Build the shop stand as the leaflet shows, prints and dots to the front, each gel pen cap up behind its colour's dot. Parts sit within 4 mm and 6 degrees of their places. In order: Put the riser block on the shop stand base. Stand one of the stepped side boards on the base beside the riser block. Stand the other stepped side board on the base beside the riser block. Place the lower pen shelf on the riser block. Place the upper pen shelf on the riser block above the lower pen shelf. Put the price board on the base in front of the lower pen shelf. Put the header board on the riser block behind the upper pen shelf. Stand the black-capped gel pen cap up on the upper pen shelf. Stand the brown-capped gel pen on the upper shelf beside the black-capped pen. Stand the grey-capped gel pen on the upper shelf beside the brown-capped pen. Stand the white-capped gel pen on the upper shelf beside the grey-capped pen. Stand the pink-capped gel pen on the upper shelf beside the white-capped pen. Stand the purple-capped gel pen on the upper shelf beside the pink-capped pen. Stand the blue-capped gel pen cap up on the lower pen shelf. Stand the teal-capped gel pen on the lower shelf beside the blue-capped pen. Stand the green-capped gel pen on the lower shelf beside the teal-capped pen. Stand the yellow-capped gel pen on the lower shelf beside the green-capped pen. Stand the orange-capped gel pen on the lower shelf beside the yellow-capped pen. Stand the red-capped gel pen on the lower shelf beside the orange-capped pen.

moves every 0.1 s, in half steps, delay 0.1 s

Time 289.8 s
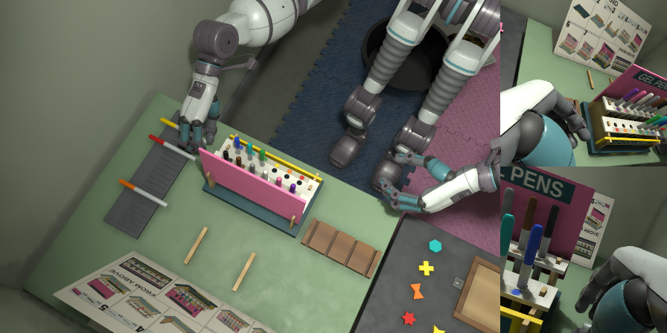C568 R468772382503591459447466422022t521537654i530579655m505579654e557758503 L576746351436547561552468579040t521472653i530412655m506412654e708752409

R504512499
R506524498
R502528501
R495520503
R482510509
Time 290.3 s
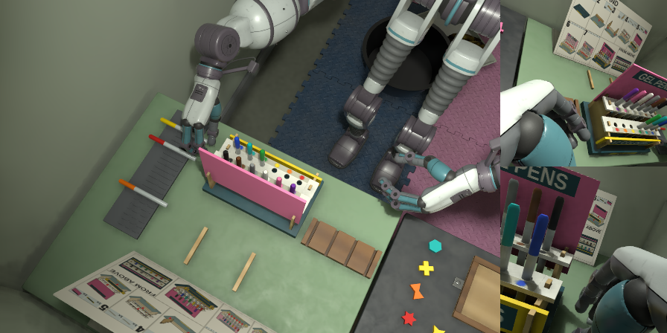C568 R469776382503591459447467422022t521537654i530579655m505579654e558758504 L576746351436547561552468579040t521472653i530412655m506412654e708752409

R469504516
R462500520
R464500520
R467500517e481496505
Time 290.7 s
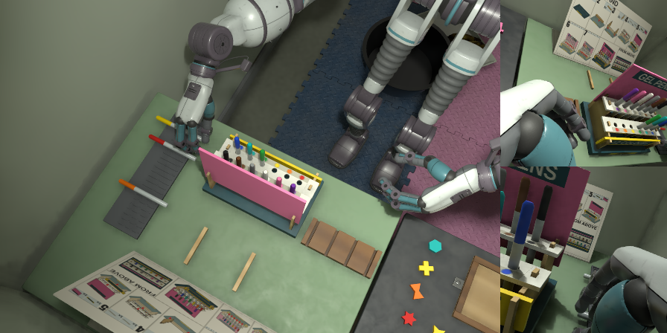C568 R464777385503591459447466422022t521537654i530579655m505579654e555757506 L576746351436547561552468579040t521472653i530412655m506412654e708752409

R473500515e484496502
R482498509
R489492505
R491482506502500499500
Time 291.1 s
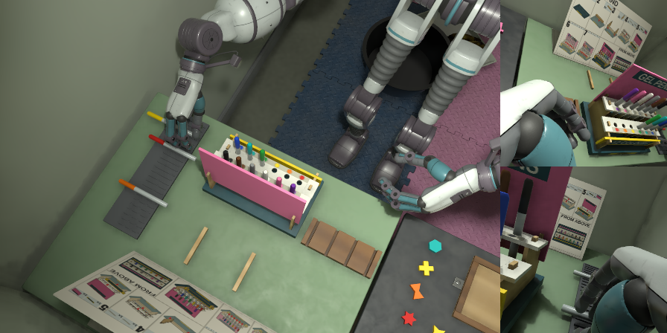C568 R458777388503591459447466422022t521537654i530579655m505579654e551756507 L576746351436547561552468579040t521472653i530412655m506412654e708752409

R486472510504500501500
R474476517511500503500
R460488527520498505500
R447500535528498505500
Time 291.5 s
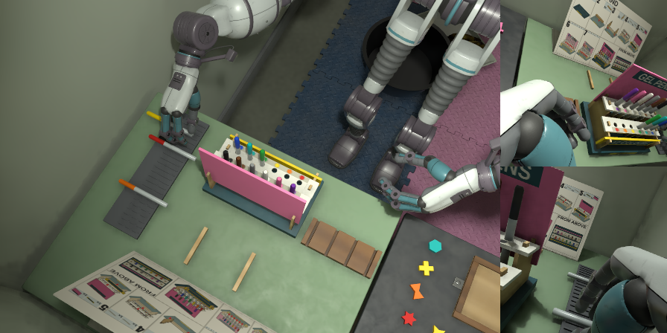C568 R455773390502592462447469421022t521537654i530579655m505579654e547755508 L576746351436547561552468579040t521472653i530412655m506412654e708752409

R440506541533498508500e429476506
R437510544535498507500e429474504
R439510541537498509500e429472504
R446508537533498508500e437472504
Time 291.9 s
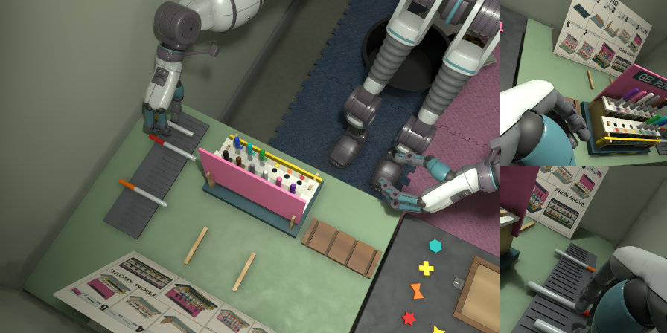C568 R444774399498598482449484415022t521537654i530579655m505579654e534750510 L576746351436547561552468579040t521472653i530412655m506412654e708752409

R456510530526498505500e453478502
R472518520518498504500
R484526510511498503500
R493528504
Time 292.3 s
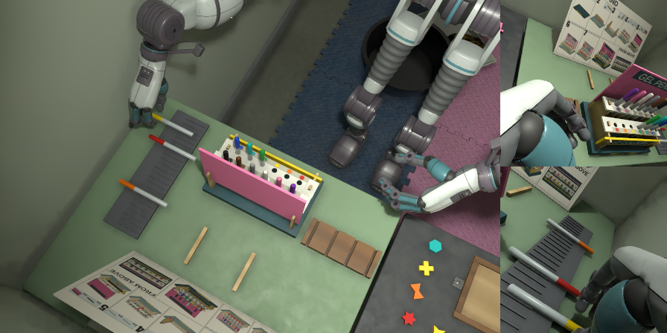C568 R434776406495600501451498413022t521537654i530579655m505579654e524745510 L576746351436547561552468579040t521472653i530412655m506412654e708752409

R496522501
R500516500
hold
hold
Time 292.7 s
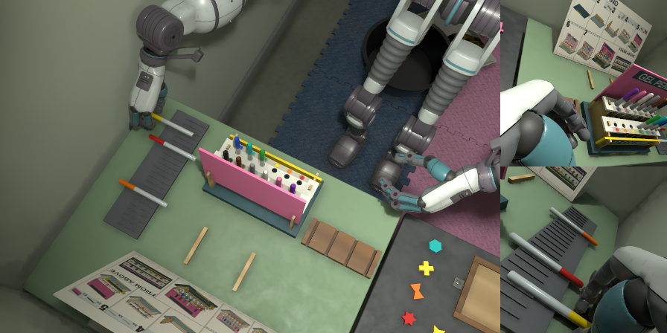C568 R433781407494600503451500413022t521537654i530579655m505579654e524746510 L576746351436547561552468579040t521472653i530412655m506412654e708752409

hold
R502498499500502500500t500505500i500495500m500497501
Rt500506500i500494500m500496501
Rt500506500i500493500m500495500
Rt500506500i500493500m500494500
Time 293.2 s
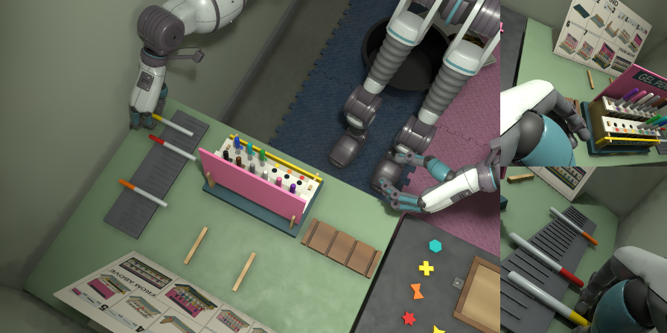C568 R433781407494600503451500413015t521540654i530575655m505577655e524746510 L576746351436547561552468579040t521472653i530412655m506412654e708752409

Rt500506500i500493500m500494500
Rt500501499i500499499m500494500
Rt501508497i500494497m501498498
Rt502517494i499489495m501497497
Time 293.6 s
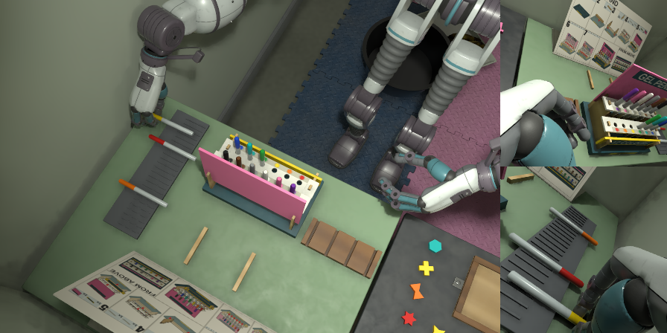C568 R433781407494600503451500413009t521542655i530571656m505571656e524746510 L576746351436547561552468579040t521472653i530412655m506412654e708752409

Rt502525491i499484494m501495496
R500498500t502526491i499483494m500493497
R500490500
R500480500
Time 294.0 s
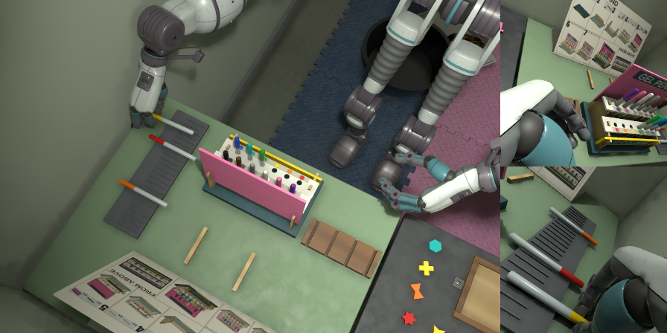C568 R433781407494600503451500413006t521544653i530570655m506572654e524746510 L576746351436547561552468579040t521472653i530412655m506412654e708752409

R502468499501500502500t503524491m501492496
R508460500502498506500
R516460498504496514500
R524466496506492521500
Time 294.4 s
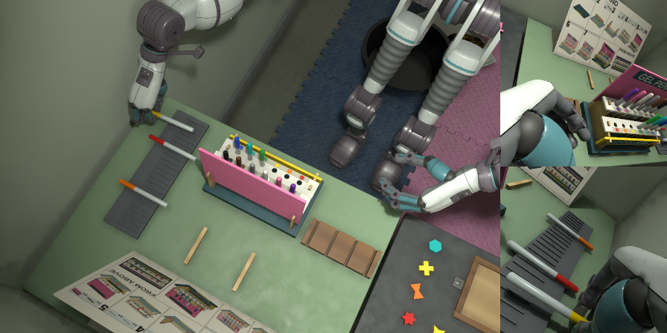C568 R434776407493600503451499413006t521545653i530570655m506572654e523745511 L576746351436547561552468579040t521472653i530412655m506412654e708752409

R534474495508490529500
R540474494509488533500
R544472493507488535500
R545472492508488537500
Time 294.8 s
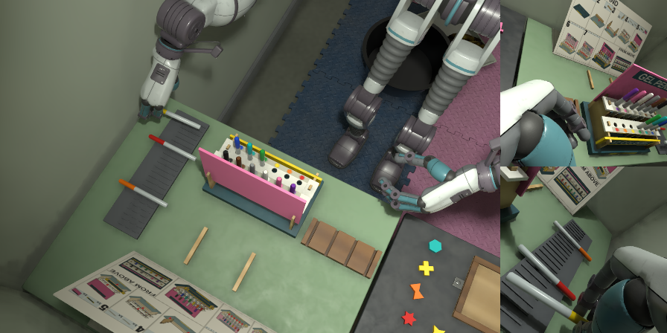C568 R438769406476597507456496410006t521545653i530570655m506572654e527745516 L576746351436547561552468579040t521472653i530412655m506412654e708752409

R552474492506486538500e550510526
R560472490504486538500e557512526
R568472490502486539500
R574472489500486539500
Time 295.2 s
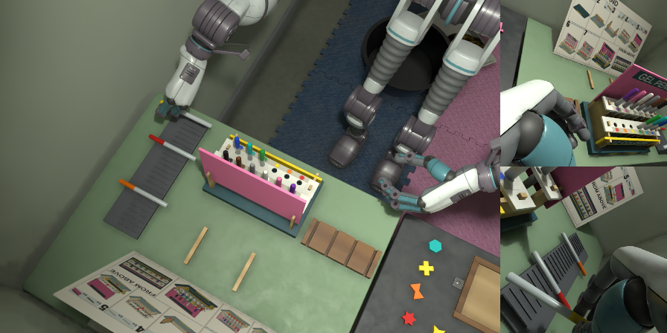C568 R448762404449585508468489406006t521545653i530570655m506572654e536747521 L576746351436547561552468579040t521472653i530412655m506412654e708752409

R579474487498484538500
R583474486495484536500
R591474484493484537500
R595474483491482537500
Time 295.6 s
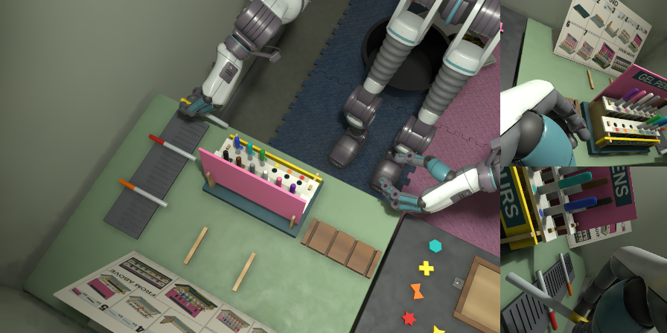C568 R463756402428569501482482403006t521545653i530570655m506572654e551748527 L576746351436547561552468579040t521472653i530412655m506412654e708752409

R596474481491482537500
R595472477491482536500t504524491m500492497
R592472471493482535500
R588472466495480536500
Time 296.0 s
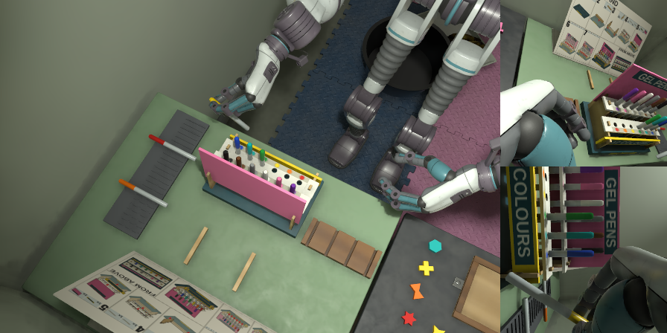C568 R479750398414551490497475403006t521545653i530570655m506572654e572748532 L576746351436547561552468579040t521472653i530412655m506412654e708752409

R580470458500480537500e547494504
R573468447502480537500e516500498
R564466437505480536500
R556468431509480535500
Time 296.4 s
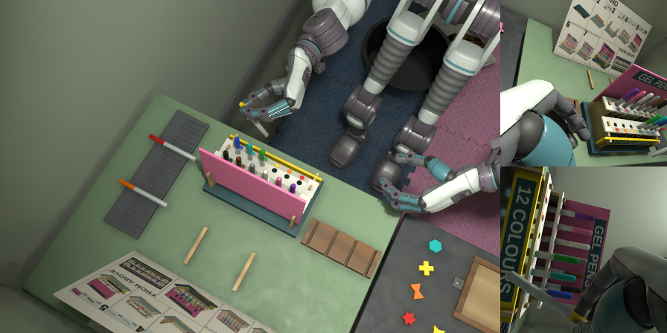C568 R498741388406525475519475405006t521545653i530570655m506572655e583748532 L576746351436547561552468579040t521472653i530412655m506412654e708752409

R546462424513480534500
R537464422515482531500
R530468428514484529500
R525478438511486524500
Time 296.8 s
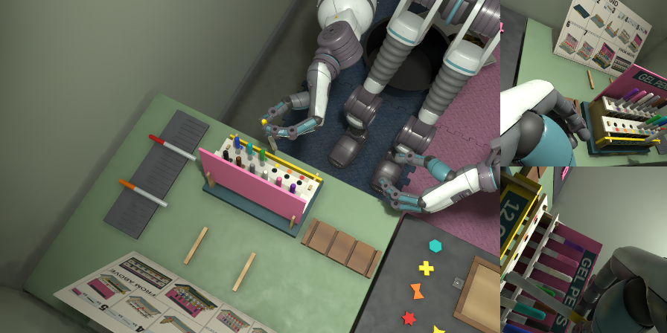C568 R507734375406507466533488407006t521545653i530570655m506572655e573751525 L576746351436547561552468579040t521472653i530412655m506412654e708752409

R521496453509490518500
R514512467506492513500
R507522481
R504522493501496502500
